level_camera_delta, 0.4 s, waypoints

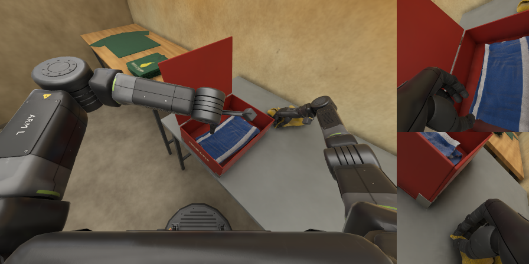R 454 584 494, 0 100 1, -72 0 69, 0, tips 16 38 125, 22 53 126, 4 54 125, -13 48 122, -27 49 109. L 56 401 327, 0 100 0, -18 0 -98, 28, tips 15 -25 125, 21 -69 126, 4 -68 125, -13 -69 121, -28 -71 109. Base. Head 0 52. Camera 603, 0 80 60, 100 0 0

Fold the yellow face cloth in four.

R501501498499500500499t505543475i497477488m501488495r500499500l500500500 L500500500500500500504t500504500i500497500m500496501r500496500l500496500 B500500500 E500500
